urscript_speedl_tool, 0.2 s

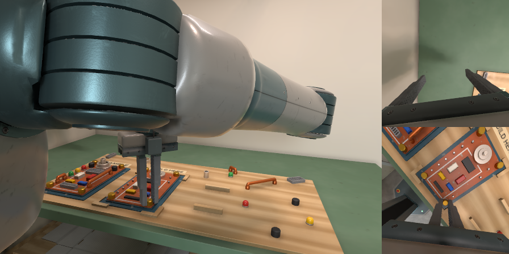R -93 292 555, 0 100 0, 88 0 48, 17. L -475 216 1012, 0 100 0, 100 0 -5, 128. Base. Camera 328, 1 20 98, 100 -3 0

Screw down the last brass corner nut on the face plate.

speedl(in_tool([0.000, 0.000, 0.000, 0.01, -0.01, 2.09]), a=5) # right
rq_move(255) # right
speedl(in_tool([0.000, 0.000, 0.000, 0.00, 0.00, 0.00]), a=5) # left
rq_move(0) # left
set_base([0.000, 0.000, 0.00])
